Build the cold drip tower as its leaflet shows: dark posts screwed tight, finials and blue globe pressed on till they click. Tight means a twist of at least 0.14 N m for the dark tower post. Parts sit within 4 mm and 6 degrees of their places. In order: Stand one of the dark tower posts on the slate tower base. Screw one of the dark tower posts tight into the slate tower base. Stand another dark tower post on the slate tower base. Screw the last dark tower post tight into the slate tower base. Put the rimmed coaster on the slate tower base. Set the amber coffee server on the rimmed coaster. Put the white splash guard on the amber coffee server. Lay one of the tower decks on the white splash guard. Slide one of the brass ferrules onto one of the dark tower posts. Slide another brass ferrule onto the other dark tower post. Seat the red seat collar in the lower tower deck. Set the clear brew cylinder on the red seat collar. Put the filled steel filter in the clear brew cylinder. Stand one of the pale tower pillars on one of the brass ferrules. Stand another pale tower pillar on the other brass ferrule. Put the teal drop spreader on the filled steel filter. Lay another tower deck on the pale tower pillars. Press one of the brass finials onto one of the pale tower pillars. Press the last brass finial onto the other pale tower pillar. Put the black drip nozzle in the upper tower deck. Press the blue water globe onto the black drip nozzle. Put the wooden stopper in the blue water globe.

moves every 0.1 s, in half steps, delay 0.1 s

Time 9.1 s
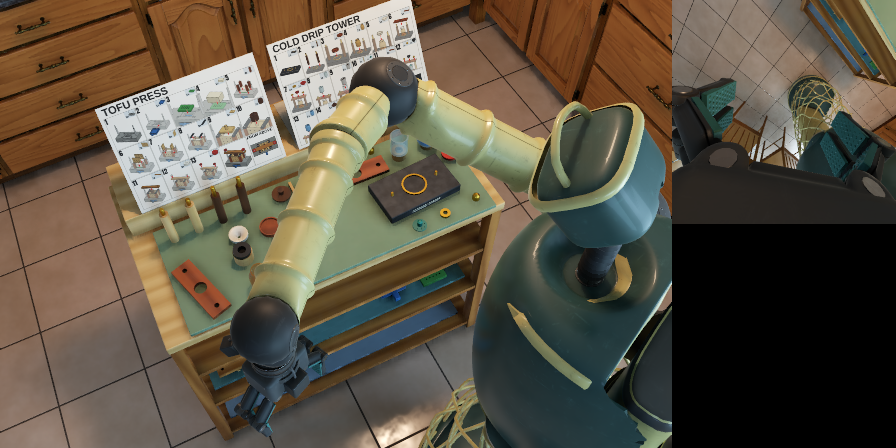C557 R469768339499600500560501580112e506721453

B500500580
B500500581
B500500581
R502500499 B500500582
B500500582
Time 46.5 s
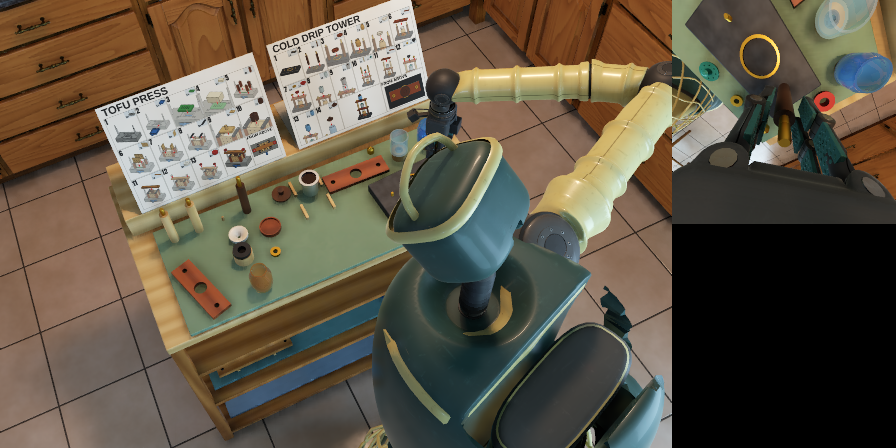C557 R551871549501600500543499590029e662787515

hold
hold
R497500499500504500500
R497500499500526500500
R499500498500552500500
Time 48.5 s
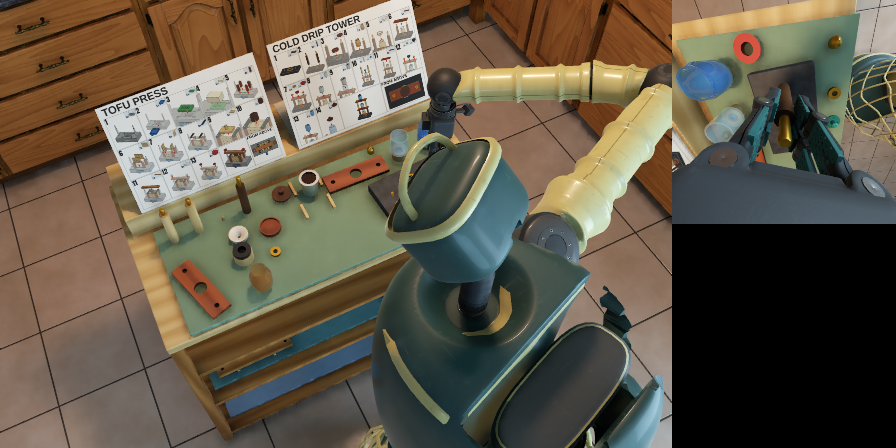C557 R550871549499600500482499402021e663788514

R503500497497602499500
R503500497497600499500
R503500497497600499500
R502500495497602499500
R502500495497600499500
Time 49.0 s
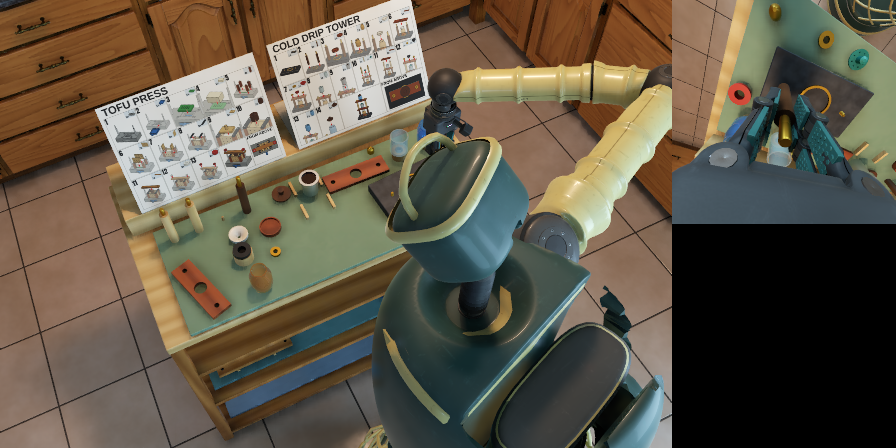C557 R550871550498600501408499460021e663788514

R502500495497602499500
R501500496497600499500
R501500496499602498500
R501500496499600498500
R501500496499598498500
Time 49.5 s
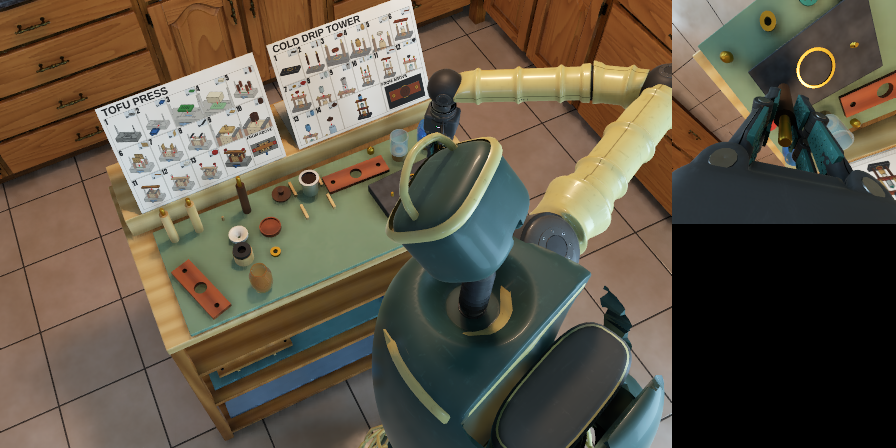C557 R550871549499600502416499553021e663788514

R499500496499600498500
R499500496499600498500
R497500497500592500500
R497500497498576501500
R497500499498550501500
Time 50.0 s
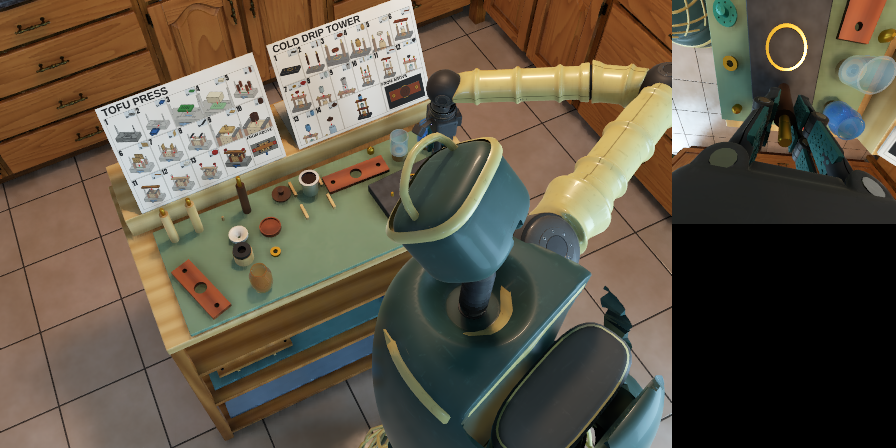C557 R551871549501600501487499599021e663787515

hold
hold
R497500499500500500512
hold
R499500498
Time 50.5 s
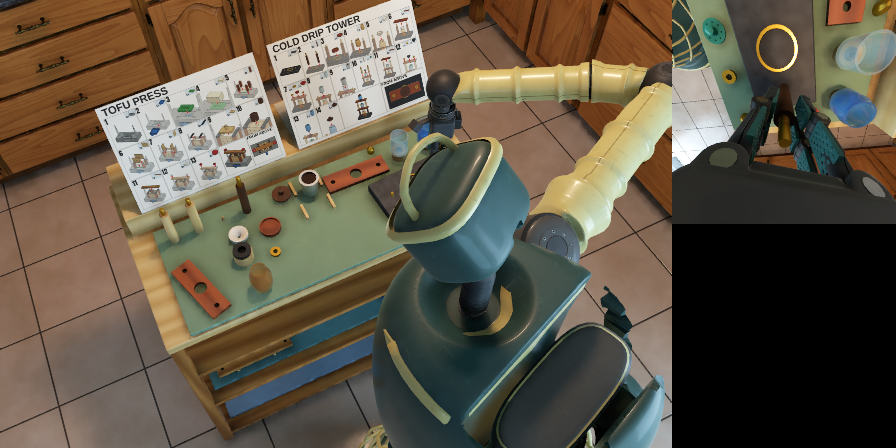C557 R550871549501600501496499600034e662787515

hold
hold
R499498498500474500500
R499498498500434500500
R500500500500410500500
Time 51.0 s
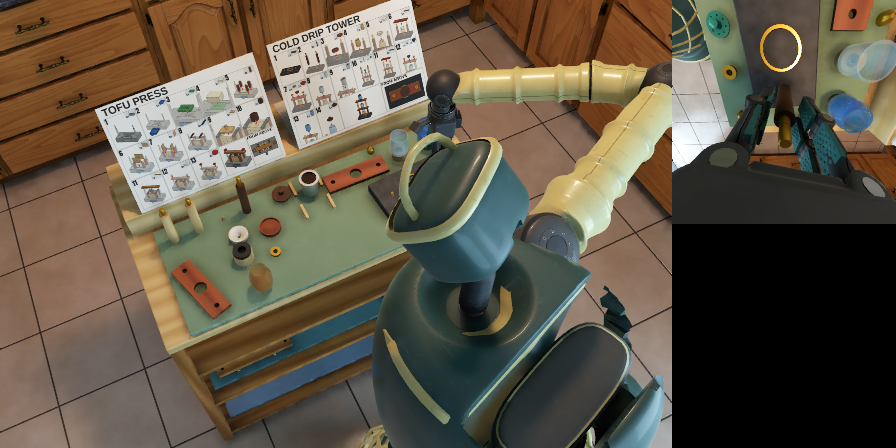C557 R550871549500600501472499596033e663788515

R500500500500404500500
R499498498500402500500
R499498498500402500500
R499500498500404500500
R497500499499404503500
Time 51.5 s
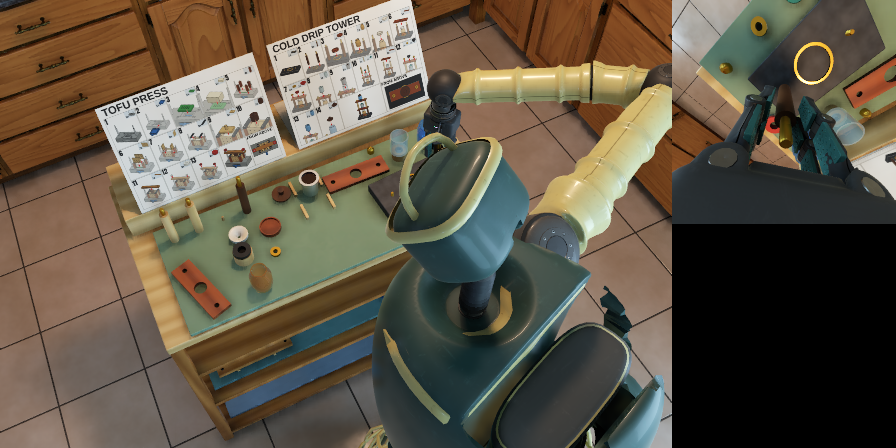C557 R551871549500600501406499535033e663788514

R497498499499402503500
R500498500500404500500
R500498500500404500500
R499500498501404502500
R499500498501402502500
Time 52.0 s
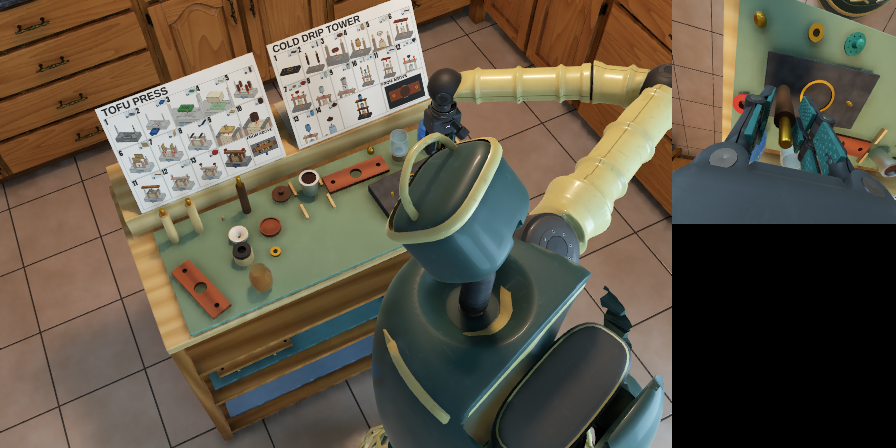C557 R550871549499600500417499445033e663788514

R499498498500404500500
R497498499500404500500
R497500499500402500500
R500498500500404500500
R500498500501402502500
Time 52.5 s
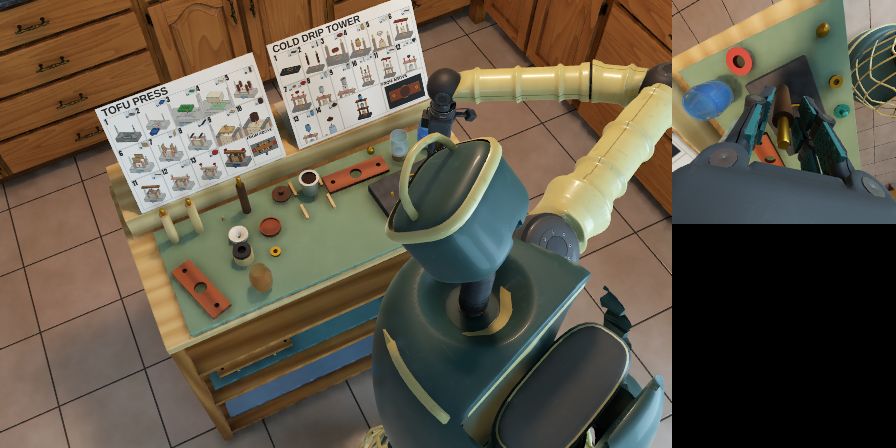C557 R550871549500600499495499400033e663788515

R500498500501398502500
R499500498500398500500
R499500498500400500500
R499498498500400500500
R499498498500398500500
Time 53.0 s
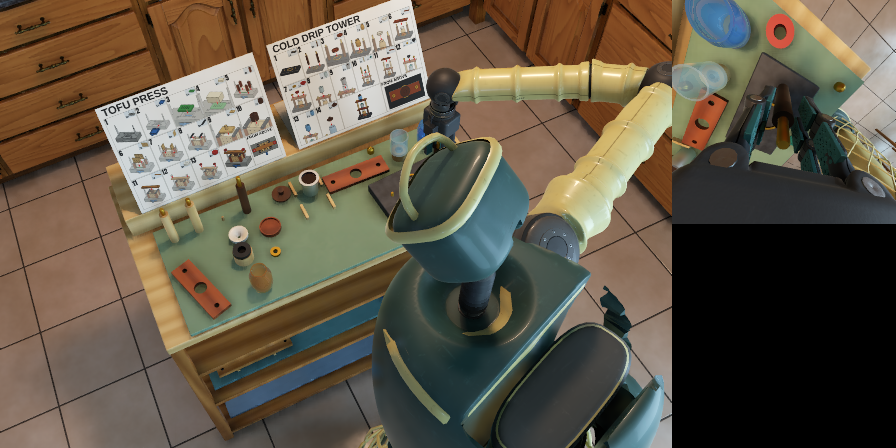C557 R551871549500600499580499440033e662787515

R500500500500398500500
R500500500500398500500
R499498498500400500500
R499498498500400500500
R499500498500398500500
